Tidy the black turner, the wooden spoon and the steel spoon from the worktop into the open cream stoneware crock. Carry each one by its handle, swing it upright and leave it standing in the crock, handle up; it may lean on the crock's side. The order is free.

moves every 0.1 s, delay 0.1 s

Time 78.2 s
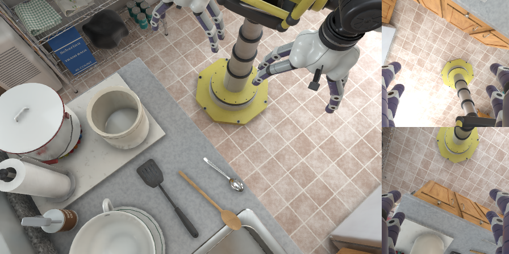C571 R500692407500600500592500460202t529383735i529616735m471616735r471384735e405628475 L584680345500600500408500540202t529617735i529383735m471383735r471617735e700618340

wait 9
L499501499t500499500i500501500m500501500r500499500
L494505496500498500500t500488500i500512500m500512500r500488500
L487510491500495500500r500488500
L480515486500491500500t500490500i500511500m500511500r500489500
L476518483500489500500t500494500i500511500m500511500r500489500
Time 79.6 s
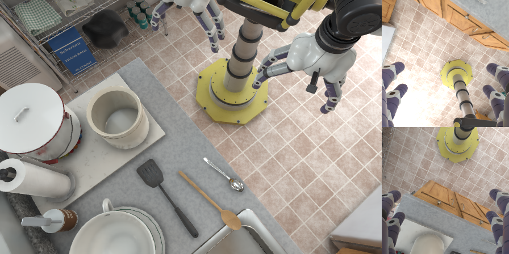C571 R500692407500600500592500460202t529383735i529616735m471616735r471384735e405628475 L581682343500600500407500537187t529606735i529394735m471394735r471606735e697618339

L474518482500487500500t500495500i500511500m500511500r500489500e478496495
L474519482499486501500t500494500i500511500m500511500r500489500
L473519481498485501500t500493500i500511500m500511500r500489500
L474519481498485501500t500492500i500511500m500511500r500489500
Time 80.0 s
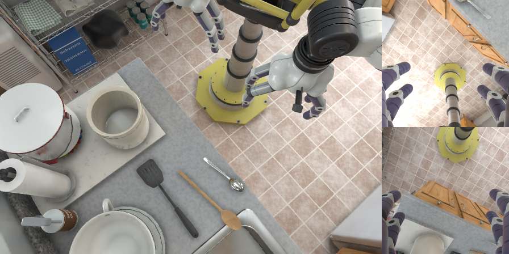C571 R500692407500600500592500460202t529383735i529616735m471616735r471384735e406628475 L571690336501600501402501519167t529599735i529407735m471407735r471593735e687617337

L473519481499483502500t500492500i500511500m500511500r500489500
L474519482499483502500t500492500i500511500m500511500r500489500e479498497
L474519482498483502500t500491500i500511500m500511500r500489500
L473519482498482501500t500491500i500511500m500511500r500488500
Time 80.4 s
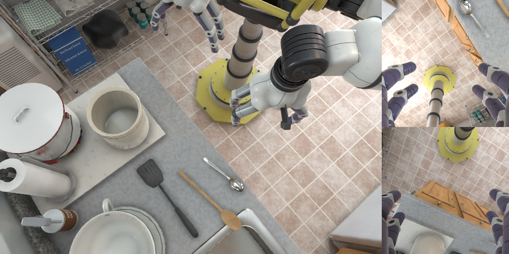C571 R500692407500600500592500460202t529383735i529616735m471616735r471384735e406628475 L560698328501600502400501495142t529588735i529421735m471421735r471579735e676617334

L473519481498482501500t500491500i500512500m500512500r500488500
L474519481499483502500t500490500i500512500m500512500r500488500
L475520482499483502500t500490500i500512500m500512500r500488500e478501497
L475520482498483502500t500490500i500512500m500512500r500488500
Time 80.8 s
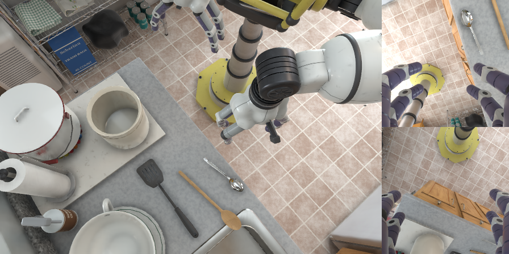C571 R500692407500600500592500460202t529383735i529616735m471616735r471384735e406628475 L548706321502600501405502468115t529576735i529435735m471435735r471565735e664617332

L474521482498483502500t500489500i500512500m500512500r500488500
L476522482498484501500t500489499i500512493m500512493r500488492
L477524481498484501500t500488499i500512485m500512485r500488485
L477524483498485502500t500488500i500513478m500513478r500487478
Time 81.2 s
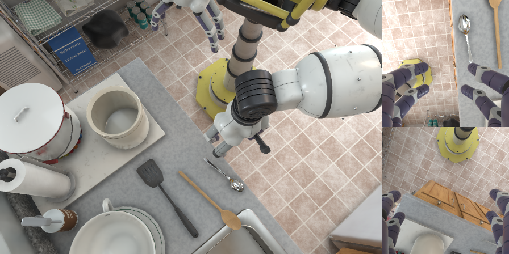C571 R500692407500600500592500460202t529383735i529616735m471616735r471384735e405627475 L538715313501600501416502446086t529562735i529451733m471450733r471549733e652619331

L478525484498487502500t500488496i500511483m500511483r500489484
L481526483498488501500t500489488i500511491m500511491r500490491e479508498
L482528484499489501500t500489482i500510498m500510498r500490498e481509498
L485529485499492502500t500489482i500506500m500511500r500494500
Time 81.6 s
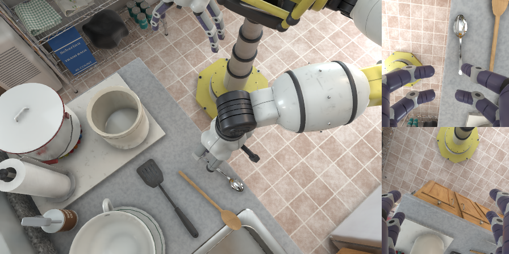C571 R500692407500600500592500460202t529383735i529616735m471616735r471384735e406627475 L529726306501600501429502430053t529545729i529467711m471467711r471533711e641623330

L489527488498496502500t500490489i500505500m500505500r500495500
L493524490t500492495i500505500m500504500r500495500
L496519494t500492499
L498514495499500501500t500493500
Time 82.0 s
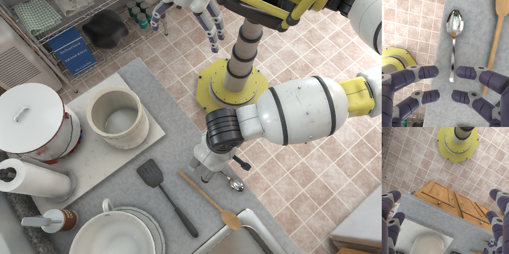C571 R500692407500600500592500460202t529383735i529616735m471616735r471384735e405628475 L524737301501600501435501424032t529532711i529475711m471476711r471525711e635629328

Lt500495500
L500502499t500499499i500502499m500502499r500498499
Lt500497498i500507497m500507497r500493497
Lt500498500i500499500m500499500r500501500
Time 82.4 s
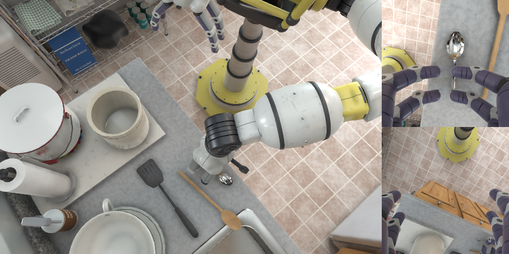C571 R500692407500600500592500460202t529383735i529616735m471616735r471384735e405628475 L523741299500600500435500424022t529525711i529477711m471477711r471523711e634631327

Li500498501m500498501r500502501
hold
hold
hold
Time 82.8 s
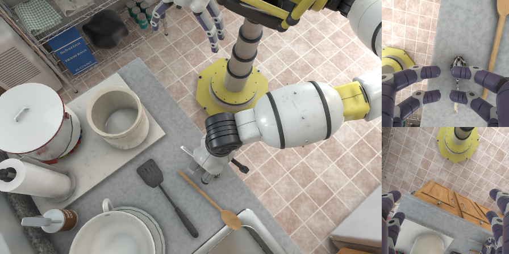C571 R500692407500600500592500460202t529383735i529616735m471616735r471384735e405628475 L523741299500600500435500424020t529523711i529478710m471478711r471522710e635631327

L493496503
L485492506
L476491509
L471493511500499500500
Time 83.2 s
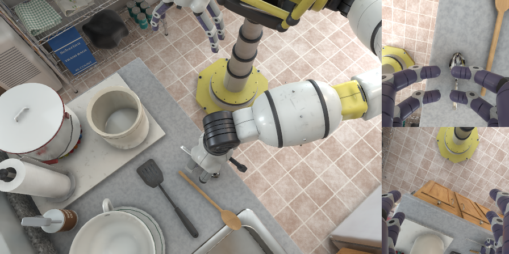C571 R500692407500600500592500460202t529383735i529616735m471616735r471384735e405628475 L520739300500600500435500424020t529523711i529478711m471478711r471522711e632630327

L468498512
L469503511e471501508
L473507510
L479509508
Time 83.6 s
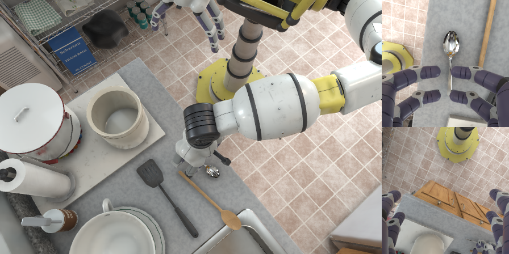C571 R500692407500600500592500460202t529383735i529616735m471616735r471384735e406628475 L508738305500600501435501424020t529523711i529478711m471478711r471522711e620631330

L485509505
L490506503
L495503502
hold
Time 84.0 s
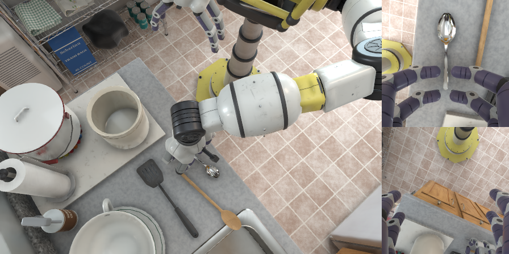C571 R500692407500600500592500460202t529383735i529616735m471616735r471384735e405628475 L501741308501600500435501424020t529523711i529478711m471478711r471522711e613634332

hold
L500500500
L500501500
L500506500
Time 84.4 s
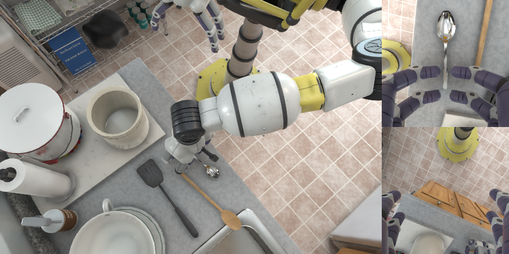C571 R500692407500600500592500460202t529383735i529616735m471616735r471384735e405628475 L500742308500600500435500424020t529523711i529478711m471478711r471522711e613634332

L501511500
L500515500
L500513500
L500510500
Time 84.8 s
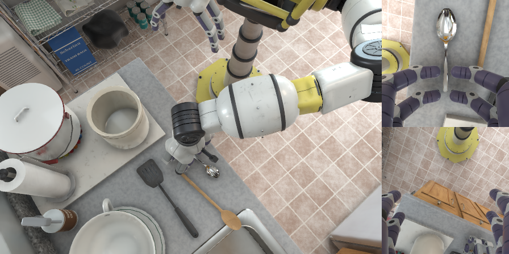C571 R500692407500600500592500460202t529383735i529616735m471616735r471384735e405628475 L500746308500600500435500424020t529523711i529478711m471478711r471522711e613635331

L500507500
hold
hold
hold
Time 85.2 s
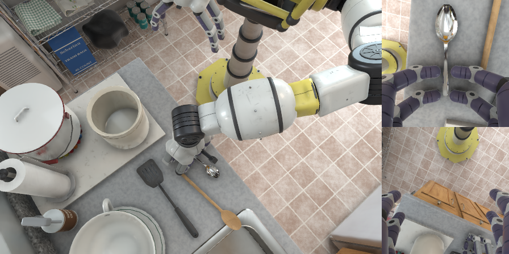C571 R500692407500600500592500460202t529383735i529616735m471616735r471384735e405628475 L500749308500600500435500424020t529523711i529478711m471478711r471522711e613637330

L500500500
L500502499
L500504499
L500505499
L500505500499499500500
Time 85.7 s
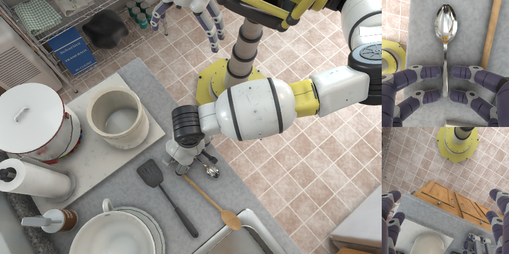C571 R500692407500600500592500460202t529383735i529616735m471616735r471384735e405628475 L500750308500600500435500424020t529523711i529478711m471478711r471522711e613637330

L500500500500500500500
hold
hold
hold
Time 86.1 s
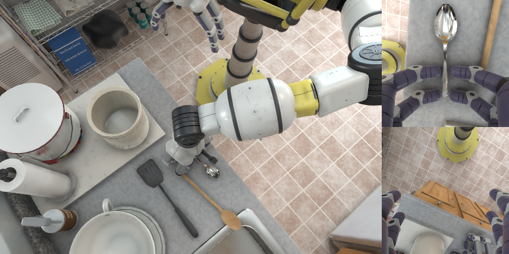C571 R500692407500600500592500460202t529383735i529616735m471616735r471384735e405628475 L500750308500600500435500424020t529523711i529478711m471478711r471522711e613637330

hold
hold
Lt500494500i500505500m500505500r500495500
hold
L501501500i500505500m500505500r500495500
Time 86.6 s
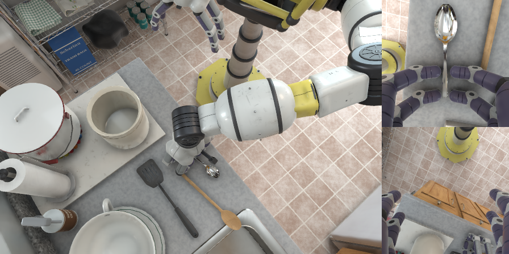C571 R500692407500600500592500460202t529383735i529616735m471616735r471384735e405628475 L500750308500600500435500424014t529519711i529480711m471480711r471520711e613637330

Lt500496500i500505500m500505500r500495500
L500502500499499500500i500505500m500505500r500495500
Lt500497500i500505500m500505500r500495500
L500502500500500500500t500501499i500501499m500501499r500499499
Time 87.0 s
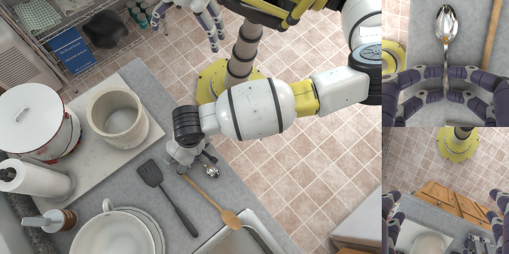C571 R500692407500600500592500460202t529383735i529616735m471616735r471384735e405628475 L500750308500600499436499423005t529515711i529485711m471485711r471515711e613637330

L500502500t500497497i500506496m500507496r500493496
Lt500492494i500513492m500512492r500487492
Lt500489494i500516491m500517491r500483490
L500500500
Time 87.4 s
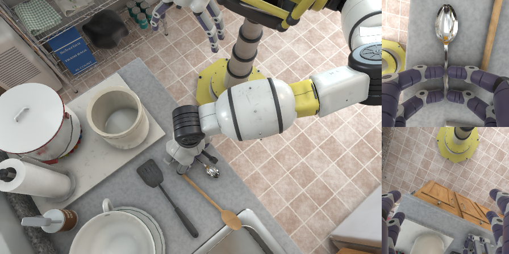C571 R500692407500600500592500460202t529383735i529616735m471616735r471384735e405628475 L500750308500600500436499424002t529514709i529487709m471486710r471515710e613637330

Lt500491495m500517490
Lt500492496i500512494m500515491r500484491
Lt500495498i500508498m500513492r500486492
Lt500497499i500504500m500509494r500490494
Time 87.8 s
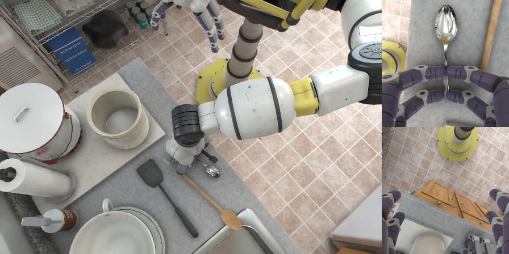C571 R500692407500600500592500460202t529383735i529616735m471616735r471384735e405628475 L501749308500600499436499424000t529513708i529489707m471486711r471515711e613637331

L500501500t500500501i500500502m500506496r500493496
L500494501t500501501i500498503m500504497r500495497
L500485503
L500474505501499503500r500495496
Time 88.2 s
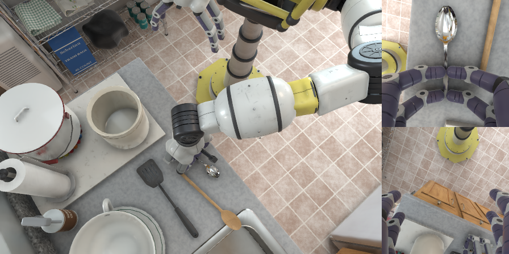C571 R500692407500600500592500460202t529383735i529616735m471616735r471384735e405628475 L500748308500600499436499424001t529514709i529488709m471486711r471515711e612636331

L498465507502498505500t500499499i500502498r500496497
L493457509503497508500i500502498
L489452511505496511500m500504498
L487444514506495514500e530483500
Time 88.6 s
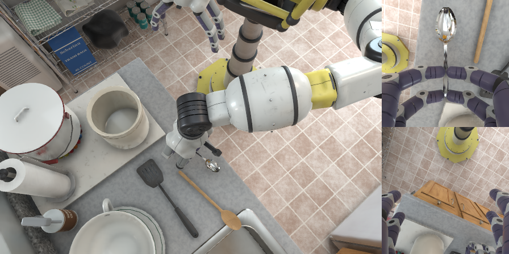C571 R500692407500600500592500460202t529383735i529616735m471616735r471384735e405628475 L498733312491600501438496421001t529514709i529487709m471486710r471515711e619631331

L487441515507494516500
L486440514507493518500
L486440512507493519500
L483442512508492520500
